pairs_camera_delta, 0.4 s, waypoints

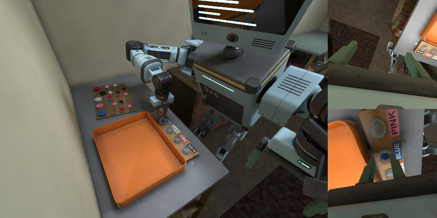R -14 32 809, -4 76 65, 87 -29 39, 34. L 244 162 327, -2 76 65, -62 -52 59, 110. Base. Camera 628, 3 -76 -65

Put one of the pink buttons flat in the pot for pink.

R: position x=-125 y=-77 z=+52 rotation rx=-0.1 ry=+0.1 rz=+0.0 | L: position x=+0 y=+0 z=+0 | base forward=+0 left=+0 turn_left=+0.0
